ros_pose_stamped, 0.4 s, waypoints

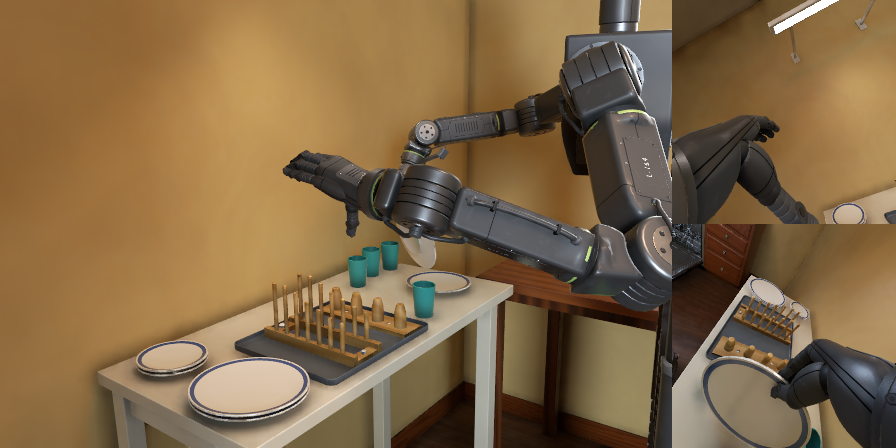R 519 -241 1056, -13 -4 -99, 58 80 -11, 0, tips 14 33 104, 18 43 106, 6 42 103, -10 40 101, -22 48 91. L 421 451 1219, 67 -46 -58, -65 1 -76, 81, tips 13 20 98, 18 -99 98, 4 -100 100, -11 -100 96, -24 -97 79. Base. Camera 49 1237 1386, 40 -89 -23, -91 -40 -3
right_pose: {position: {x: 0.5190, y: -0.2405, z: 1.0556}, orientation: {x: -0.310, y: -0.948, z: 0.040, w: 0.054}}
right_gripper: {position: 0.0000}
right_thumb: {thumb_x: 0.0137, thumb_y: 0.0325, thumb_z: 0.1043}
right_index: {index_x: 0.0175, index_y: 0.0430, index_z: 0.1056}
right_middle: {middle_x: 0.0058, middle_y: 0.0424, middle_z: 0.1034}
right_ring: {ring_x: -0.0103, ring_y: 0.0403, ring_z: 0.1007}
right_little: {little_x: -0.0225, little_y: 0.0483, little_z: 0.0908}
left_pose: {position: {x: 0.4207, y: 0.4506, z: 1.2192}, orientation: {x: -0.551, y: 0.698, z: -0.438, w: 0.134}}
left_gripper: {position: 0.0806}
left_thumb: {thumb_x: 0.0125, thumb_y: 0.0205, thumb_z: 0.0979}
left_index: {index_x: 0.0179, index_y: -0.0993, index_z: 0.0978}
left_middle: {middle_x: 0.0036, middle_y: -0.0996, middle_z: 0.0996}
left_ring: {ring_x: -0.0106, ring_y: -0.0999, ring_z: 0.0963}
left_little: {little_x: -0.0238, little_y: -0.0970, little_z: 0.0789}
base: {forward: 0.0000, left: 0.0000, turn_left: 0.000}

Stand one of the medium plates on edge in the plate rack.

right_pose: {position: {x: 0.5570, y: -0.1036, z: 1.0880}, orientation: {x: -0.533, y: -0.839, z: -0.102, w: 0.033}}
right_thumb: {thumb_x: 0.0187, thumb_y: 0.0719, thumb_z: 0.0782}
right_index: {index_x: 0.0154, index_y: 0.0203, index_z: 0.0933}
right_middle: {middle_x: 0.0040, middle_y: 0.0321, middle_z: 0.0976}
right_ring: {ring_x: -0.0100, ring_y: 0.0384, ring_z: 0.0997}
right_little: {little_x: -0.0223, little_y: 0.0483, little_z: 0.0907}
left_pose: {position: {x: 0.4201, y: 0.4509, z: 1.2193}, orientation: {x: -0.551, y: 0.698, z: -0.437, w: 0.133}}
left_thumb: {thumb_x: 0.0116, thumb_y: 0.0201, thumb_z: 0.0980}
left_index: {index_x: 0.0180, index_y: -0.0996, index_z: 0.0976}
left_ring: {ring_x: -0.0106, ring_y: -0.1007, ring_z: 0.0959}
left_little: {little_x: -0.0233, little_y: -0.0975, little_z: 0.0783}
base: {forward: -0.0003, left: 0.0001, turn_left: 0.001}
